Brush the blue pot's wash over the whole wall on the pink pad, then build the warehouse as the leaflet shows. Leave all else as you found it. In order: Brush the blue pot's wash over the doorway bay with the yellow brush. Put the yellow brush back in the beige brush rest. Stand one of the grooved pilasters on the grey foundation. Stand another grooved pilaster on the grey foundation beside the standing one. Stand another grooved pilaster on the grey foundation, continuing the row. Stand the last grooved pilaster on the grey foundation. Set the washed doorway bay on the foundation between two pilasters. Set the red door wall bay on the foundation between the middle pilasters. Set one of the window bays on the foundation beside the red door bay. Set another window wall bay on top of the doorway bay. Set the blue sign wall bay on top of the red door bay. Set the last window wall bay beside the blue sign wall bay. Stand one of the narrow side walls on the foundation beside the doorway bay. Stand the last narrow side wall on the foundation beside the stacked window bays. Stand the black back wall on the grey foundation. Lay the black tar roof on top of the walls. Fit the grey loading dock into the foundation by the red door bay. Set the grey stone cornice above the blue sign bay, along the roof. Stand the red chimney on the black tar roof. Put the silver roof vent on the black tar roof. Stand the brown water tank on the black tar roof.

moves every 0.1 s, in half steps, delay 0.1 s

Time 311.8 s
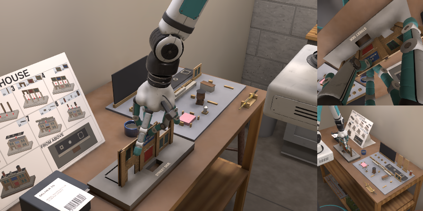C530 R494637459487599505417486555005t500493646i598468641m507510648r493510648l406469644e555487458

R503492500t500497499i500500501m501502499r499502499l499500499
R506482502t500492500i505498496m503504499r497504499l493498495
R515464513t500487500i508497494m504506499r496506499l488497492
R525452531t500490501i512496490l487496491
R532450558l488496491
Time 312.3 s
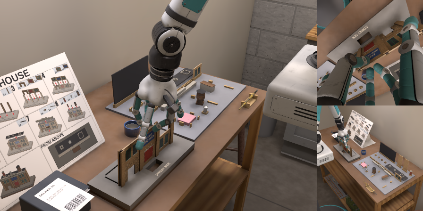C530 R496631461487599505417486555018t500483646i600467640m510514647r490514647l399467638e558484458

R539458583501500498500i507498494l491497493
R537474599r499500500
R534488602500500497500i504499497l497499497
R533498604
R530502604501498498500i504499497
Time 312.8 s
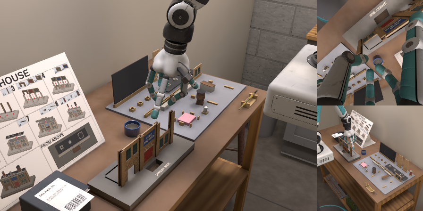C530 R506624488488599505417488555024t500480646i607465635m511516647r488516647l389464631e570478470

R529506606i504499496l497499497
R529508606501500498500i504499496
R529508606
R529508606501500498500i505498495
R530510604
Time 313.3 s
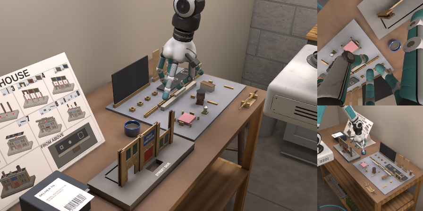C530 R514627517489599504417489554024t500480646i608465633m511516647r488516647l388464630e570481483

R530512604
R530512604503500500500i502499498
R530512604i502499498
R532514602501498498500
R532516602i504499496
